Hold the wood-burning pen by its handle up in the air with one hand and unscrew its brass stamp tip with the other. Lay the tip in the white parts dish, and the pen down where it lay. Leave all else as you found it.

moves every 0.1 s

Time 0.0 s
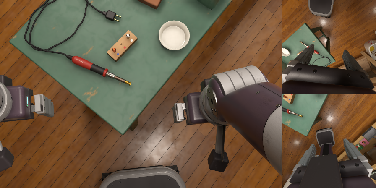C581 R533658266500600499599500511094e542543229 L446654266500600499401500490094e452540224

R500499499 L500499499500500500494
L502501501500498500500
L505505504500496500495
L510511509500492500500
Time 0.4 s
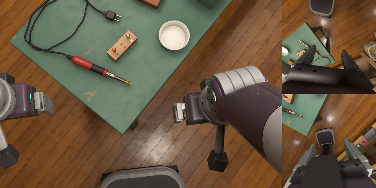C581 R533658266500600499599500511094e542543229 L447655267500600499401500485083e452541225

L514517515501487500494
L517522519501483500500
L519524520500482500494
L520524521500482500500
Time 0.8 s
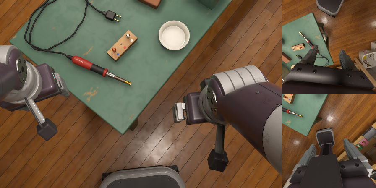C581 R533658266500600499599500511094e542543229 L455665276500600498408499462071e456550234

L520524521501481500495
L519524521501481499500
L519524521501481499494
L519525521502481500500
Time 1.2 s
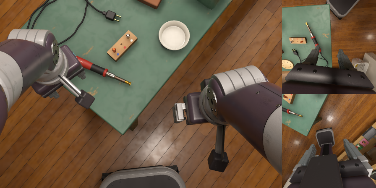C581 R533658266500600499599500511094e542543229 L463676285500600499422499437060e460561243

L520525521502481500495
L520524521501482500500
L520524522501482499497
L519524521501482499500
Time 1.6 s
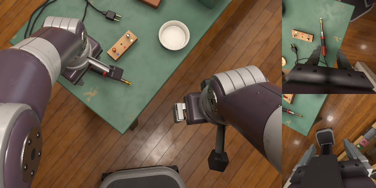C581 R534658266500600499599500511094e542543229 L471687295500600499442499418052e466574249

L517523519501482500500
L514518515501486500500
L510512511502490500500
L506506506502494500500
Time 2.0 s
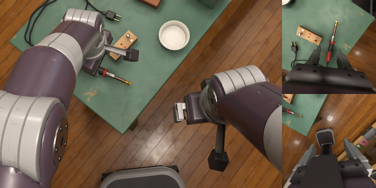C581 R534658266500600499599500511094e542543229 L477695301499600499459499409052e469586253

hold
hold
hold
hold
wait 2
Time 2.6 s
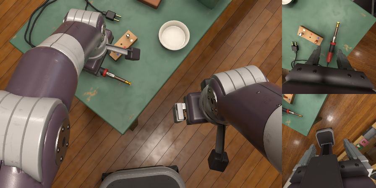C581 R534658266500600499599500511094e542543229 L477695301500600500460500408052e470587253

hold
L498503496
L496509494
L495515493500501500500
L495519493
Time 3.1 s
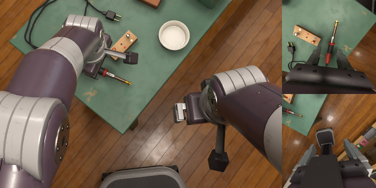C581 R534658266500600499599500511094e542543229 L476699299500600500459500409052e469589253

L496519495
L498517497
L499511498
L499506498
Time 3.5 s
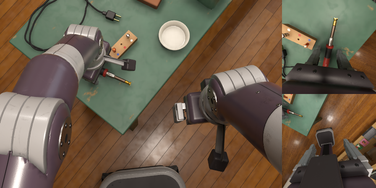C581 R534658266500600499599500511094e542543229 L474706298500600500459500409052e469595254

L500502499
hold
hold
L499499499500500499460
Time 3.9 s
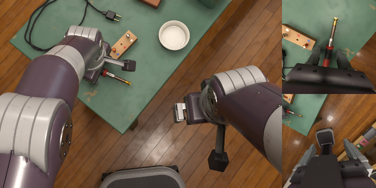C581 R534658266500600499599500511094e542543229 L475707298500600500459500409052e469595254

L499499499500500499460
L500499499500500500460
L500500498500500500481
hold
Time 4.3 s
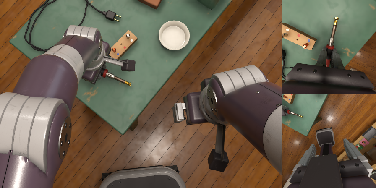C581 R534658266500600499599500511094e542543229 L474707298500600500459500409019e468595254

hold
R499500506503501501497 L500495499
R499501514506501501500 L500489499
R498503525510502502497 L500480500500499500500
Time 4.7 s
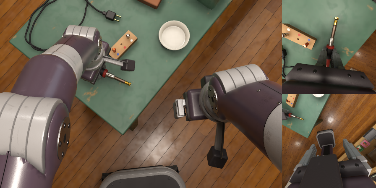C581 R533659269500600503599500510091e542543229 L474705298500600500459500409019e468593254

R497503535514504503493 L500473499499497498500
R497502541516504504500 L500468499499494495500
R497500544518504505497 L500464498498491493500
R498498544519505505500 L501462498497488491500
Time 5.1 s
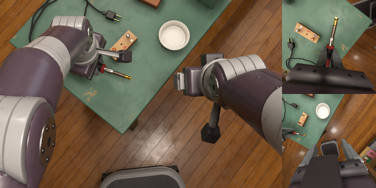C581 R532661286495597524600504505081e543547233 L474692298506600499467501406019e466582252

R499496544519505504496 L501462499497486490500
R501494543519504504500 L500464499497486489500
R501492542519504504496 L500467499497487490500
R502490540519504505500 L501474499497491492500
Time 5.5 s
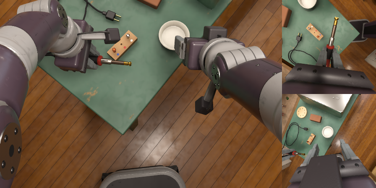C581 R532659305491587549600510500073e543551237 L475678298521598498487501401019e461572249

R504489539519504505496 L501482499498494495500
R503487537519502504500
R502486535519500503497 L500497499500499499500
R499485532518497502500
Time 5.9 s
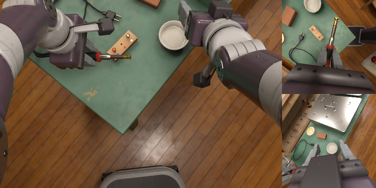C581 R533655322488570570599516501066e545557241 L475673298526597498492500400019e459570248

R496485529518494501496
R493485524518492500500
R491485520517490500496
R488486516515489500500
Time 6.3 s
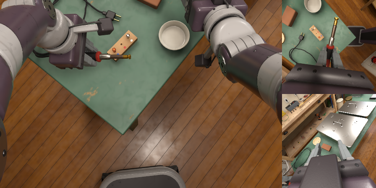C581 R530649333479551584598515515058e546562245 L475673298526597498493500400019e459569248

R486487512515488501497
R483488507514486501500
R482490503513485501496
R481492500512485501500
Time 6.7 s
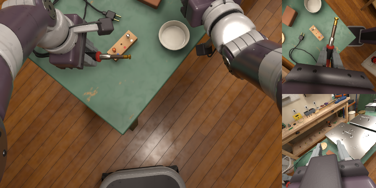C581 R524644337462534586592511536051e548568248 L475673298526597498492500400019e459569248

R480494496510484501497
R479496492509483501500
R480498489509482501497
R480501485508482501500
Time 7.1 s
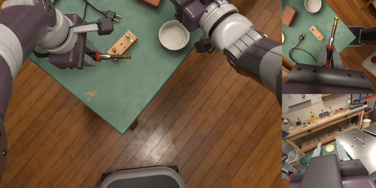C581 R515643335442522578581506558045e550573251 L475673298526597498492500400019e459569248

R480503481506482501496
R482505478505481500500
R483506476504481500497
R485509473503481500500
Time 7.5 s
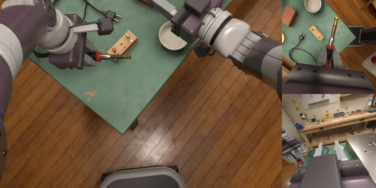C581 R507646327423516562563501578038e552578253 L475673298526597498493500400019e459569248

R487512470502481499497
R490514468501480498500
R492516467500480498496
R494518466499481497500
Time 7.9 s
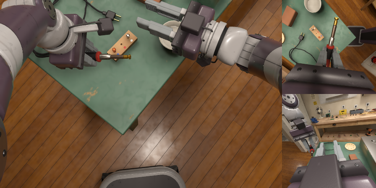C581 R503652314409517539539499592031e555583255 L475673298526597498493500400019e459569248

R497519465499482496500
R500520465499482496500
R502521468498483495500
R502516476498487496500
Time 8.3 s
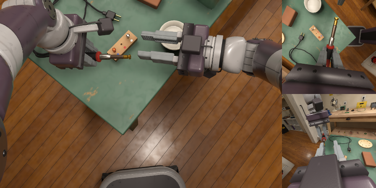C581 R503661300404523515515499599031e557588257 L475673298526597498493500400019e459569248

R502510484499492497500
R501505490499496498500
hold
hold
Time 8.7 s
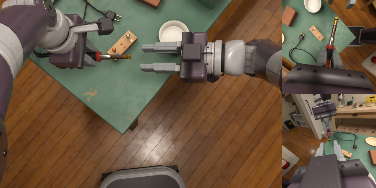C581 R503664296404526507508500600031e557589257 L475673298526597498492500400019e459569248

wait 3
R499498498
hold
hold
R500499499
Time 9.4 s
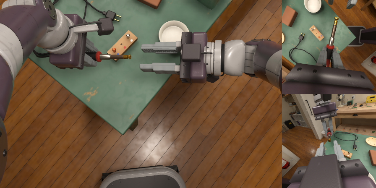C581 R503663296404526507507500600031e557589257 L475673298526597498492500400019e459569248

L500498499
R500499499497501500500
R500499499481505501500
R500499499464510503500
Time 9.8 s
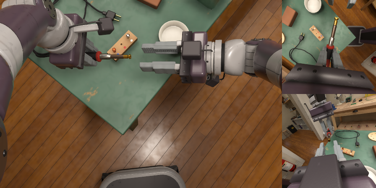C581 R503663296404526507513520597031e557588257 L475673298526597498492500400019e459569248

R500499498455512504500
R500499499454512504500
R499499499453512504500
R499499499453512504500
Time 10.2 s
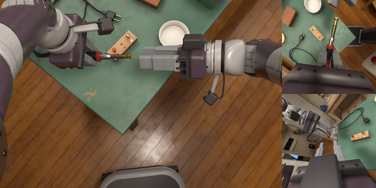C581 R503663296404526507525577558031e557588259 L475673298526597498492500400019e459569248

R500499498454512504500
R500499498454512503500
R500499499454512503500
R500499499454512504500
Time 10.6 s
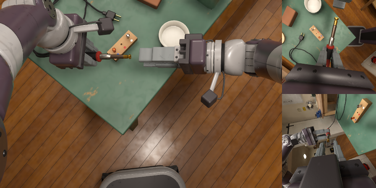C581 R503663296404526507525596490031e557587260 L475673298526597498492500400019e459569248

R500500499453513504500
R500499499453513504500
R499499498454512504500
R499499498457511503500
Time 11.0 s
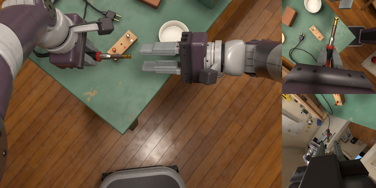C581 R503663296404526507513567427031e557586261 L475673298526597498492500400019e459569248

R500499499473507502500
R500499499
hold
hold
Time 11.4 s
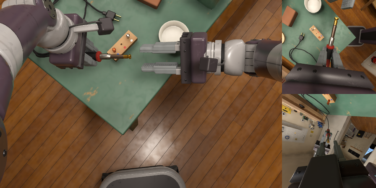C581 R503663296404526507509555417031e557586262 L475673298526597498492500400019e459569248

R498500500503500500497
R496501501506499500494
R494502503510498499500
R492503504514497499500
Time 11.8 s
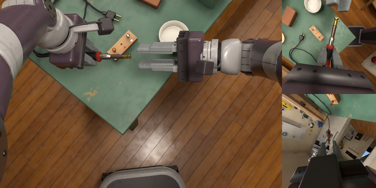C581 R501664297404526508511564424025e556587262 L475673298526597498492500400019e459569248

R491504504515496499500
R490504504514497499500
R489503503509498500500
R488502501505499500500
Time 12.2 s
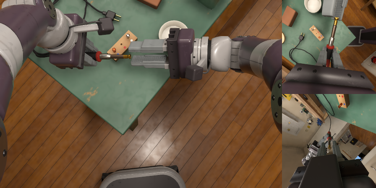C581 R497666299403525507514575436025e553591262 L475673298526597498492500400019e459569248

R490502500
R492501499
R496500499
hold
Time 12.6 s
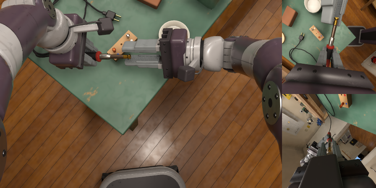C581 R494667300404525508515576437025e551591263 L475673298526597498492500400019e459569248

hold
R500499499
hold
R497500499
R495500499500500500475
R496500499
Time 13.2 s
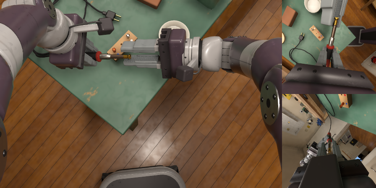C581 R493667300404525508515576437014e550592263 L475673298526597498492500400019e459569248

hold
hold
R498499499
R491502499
R484505498
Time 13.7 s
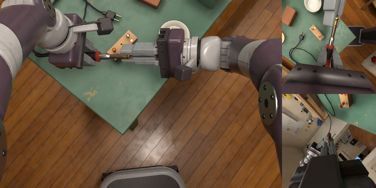C581 R492668300403525508514576437009e549592263 L474673298525597498493500400019e459569248

R482506498
R482506498
hold
R488503497
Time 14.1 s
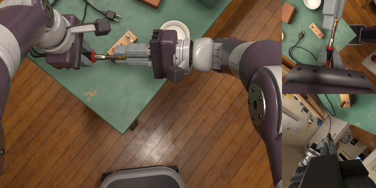C581 R489669300403524508514576437009e547594263 L473674298523597498492500400019e459570248

L509496499
hold
hold
R486504498
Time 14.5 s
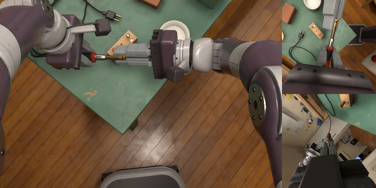C581 R489669300403524508514576437009e547594263 L473674298523597498492500400019e459570248

R483504498
hold
hold
hold
R485503499512497498500
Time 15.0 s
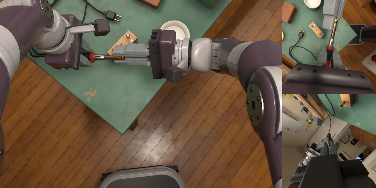C581 R488669300403524508513576437009e547595263 L472674298523597498492500400019e459570248

R485502500523494497500
R485501500527493496500
R485501500526494496500
R485502499517496497500
